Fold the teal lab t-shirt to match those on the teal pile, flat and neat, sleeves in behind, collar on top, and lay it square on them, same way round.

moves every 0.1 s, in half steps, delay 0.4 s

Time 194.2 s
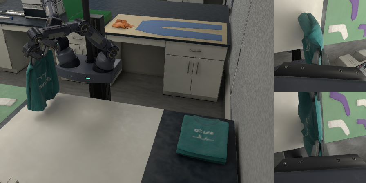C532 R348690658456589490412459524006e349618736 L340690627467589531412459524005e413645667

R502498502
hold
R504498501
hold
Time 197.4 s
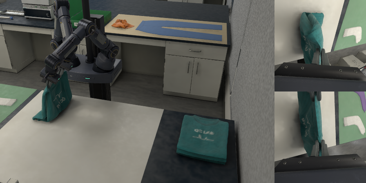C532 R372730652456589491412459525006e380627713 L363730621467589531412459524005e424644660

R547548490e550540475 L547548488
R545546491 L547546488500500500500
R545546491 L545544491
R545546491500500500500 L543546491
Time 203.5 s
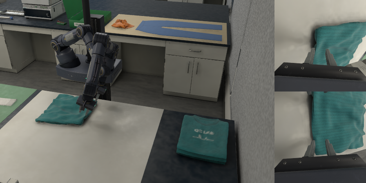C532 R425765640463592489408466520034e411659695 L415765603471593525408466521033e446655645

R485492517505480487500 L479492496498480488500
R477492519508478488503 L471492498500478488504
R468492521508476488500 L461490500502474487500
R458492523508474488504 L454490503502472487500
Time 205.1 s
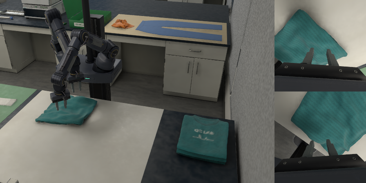C532 R395757656500600498415499448038e364635692 L380757603490599514415499448040e412657656

R452510524500464500500 L448510507498464498500
R454510524500464502500 L449510508498464500500
R458512523500466502500 L455514507500466498500
R461514520500470500500 L458514506498470498500
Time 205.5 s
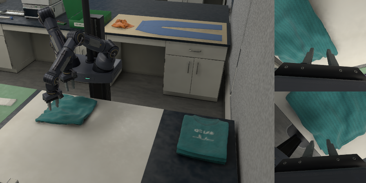C532 R383757662500600500431500428038e353633694 L367757605488598512431500428040e405660659

R465516517500474500500 L462514506498474498500
R469516517500478500500 L466514505497478496500
R474516513500484500500 L470516504499482496500
R478516513500488502500 L475516505500486498500
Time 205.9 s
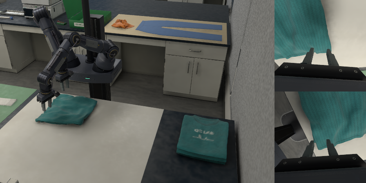C532 R372760667500600500455500411038e344633695 L355760606487599507455501411040e396666663

R482514510500490502500 L480514504498490498500
R484514509500494500500 L484514503497494496500
R487516507 L486514503499498496500
R491516504 L488518502499500494500
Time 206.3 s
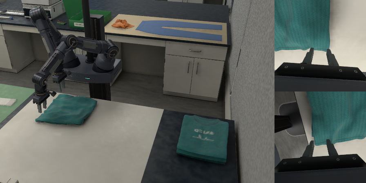C532 R365764670501600500469500405038e341635693 L347764607488599504469501405040e392671664

R493520504 L492520502496500493500
R493524504 L495522503496500493500
R495526503 L495526503498500490500
R496524503 L496526501498500488500
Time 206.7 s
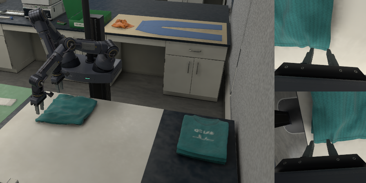C532 R362768671501600500473500404038e340636691 L344768608491600503473500404040e389677665

R498516502 L498518500
R500506502
hold
hold
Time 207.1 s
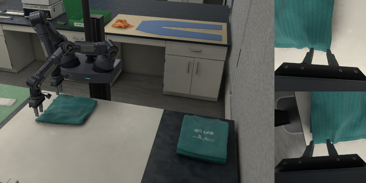C532 R360773672501600500473501404038e343640687 L342773608498600501473500404040e386684665

hold
hold
R502500502 L502498502
R504500499 L504498501
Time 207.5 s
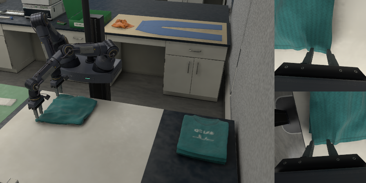C532 R360774672501600500473500404038e344640686 L341775608500600500473500404040e386686665

R504500499
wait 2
R500508502 L500506502
R498516502 L498516500
R498518502 L498520498
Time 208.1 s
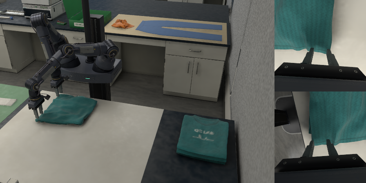C532 R360775672501600500473500404038e344640686 L342775608500600500473500404040e386685665

R498516500 L498516498
R500510500 L500508500
hold
hold
R500500502 L502500502
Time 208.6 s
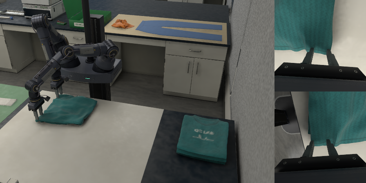C532 R360777672500600500473501404038e346642683 L341778607500600500473500404040e386688664

R500506502 L502508502
R502512502 L502514502
R502512502 L502514502
R502508502 L500508502
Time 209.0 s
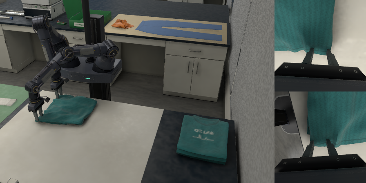C532 R359779672501600500473500404038e347644682 L341779607500600500473500404040e386689664

R500504502 L501506504
R500504502 L503508504
hold
L502506502
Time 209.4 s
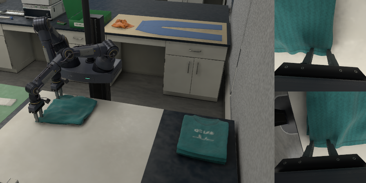C532 R359781672500600500473500404038e349645680 L341781607500600500473500404040e386691664

hold
hold
hold
hold
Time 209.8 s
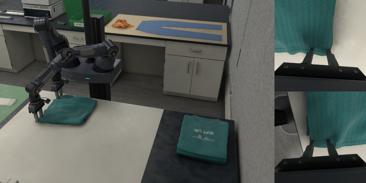C532 R359781672501600500473500404038e350645680 L341781607499600500473500404040e386692663

L503504504
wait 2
R500504502500500500496 L503506504500500498495
hold
R500502502
hold
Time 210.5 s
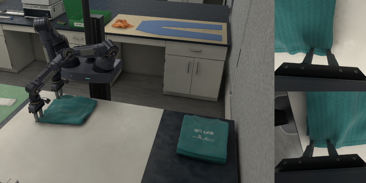C532 R359781672501600500473500404038e350645680 L341781607499600500473500404040e386691663

L502504502
hold
R500504502500500502495 L502506502498500500495
hold
